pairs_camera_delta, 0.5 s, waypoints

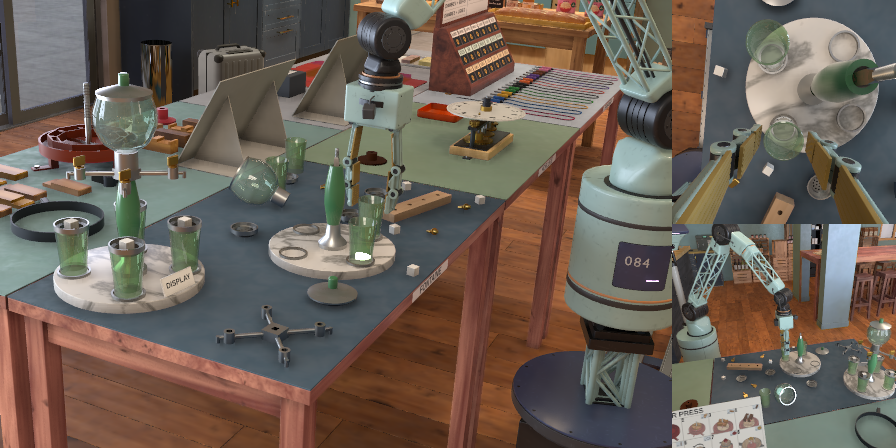R 75 -56 1916, -6 93 35, -90 -20 39, 71. Camera 738, 5 -93 -36

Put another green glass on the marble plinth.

position x=+24 y=-60 z=+46 rotation rx=+0.1 ry=+0.2 rz=-0.4 grip=+3
